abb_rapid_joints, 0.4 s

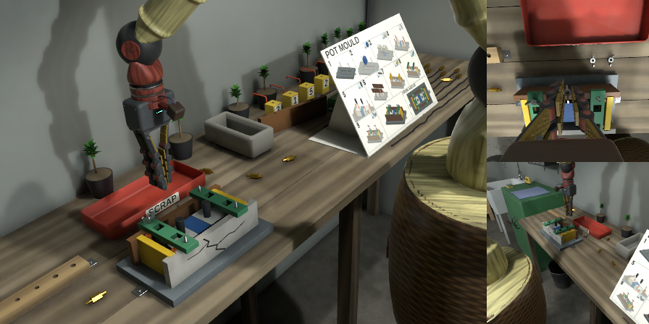R joints -7 25 28 81 1 46 28, 655 78 146, 0 1 -100, -37 -93 0, 11. Torso joints 247. Camera 144 901 693, 32 -81 -49, -94 -33 -7
MoveAbsJ [-6.9,24.8,28.1,80.8,0.6,46.3,27.9], vmax, fine, tool0;
g_MoveTo 11.0;
Set_torso [246.6];

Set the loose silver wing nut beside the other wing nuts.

MoveAbsJ [-4.1,32.9,29.3,75.6,0.0,41.8,25.5], vmax, fine, tool0;
g_MoveTo 0.0;
